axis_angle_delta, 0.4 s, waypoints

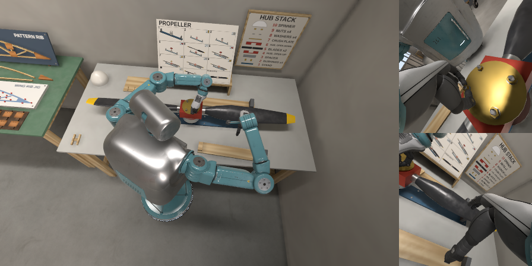R 451 -289 293, 0 0 -100, 97 26 0, 96, tips 15 -22 118, 21 115 118, 4 117 120. L 452 12 171, 0 0 -100, 99 13 0, 7, tips 19 -31 107, 19 -60 108, 7 -45 63. Base. Camera -155 -367 1199, 42 23 -88, 55 -83 4

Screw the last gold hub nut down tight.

right position: 0.0 0.0 0.0; thumb: 0.0 0.0 0.0
left position: 0.2 0.0 0.0; rotation: 0.01 0.00 1.00 41.0; gripper: 0.7; thumb: -0.1 0.0 -0.1; index: -0.1 -0.3 0.0; middle: 0.0 0.2 0.7
base: 0.0 0.0 0.0
